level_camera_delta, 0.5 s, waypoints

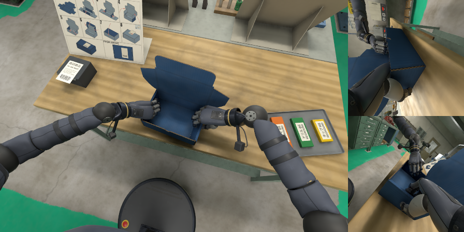R 105 631 221, -21 97 6, -93 -22 29, 14, tips 17 36 123, 21 65 125, 5 64 125, -12 62 121, -27 63 109. L -106 647 317, 21 70 69, -95 0 30, 14, tips 15 -33 124, 21 -61 125, 4 -62 125, -12 -62 121, -27 -63 109. Base. Camera 1527, -1 92 39, 100 1 0

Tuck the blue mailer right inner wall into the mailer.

R502500505503500508487t500519493i499485495m500491496r500497499l500501500 L500500500t500500500i500500500m500500500r500500500l500500500 B500500500
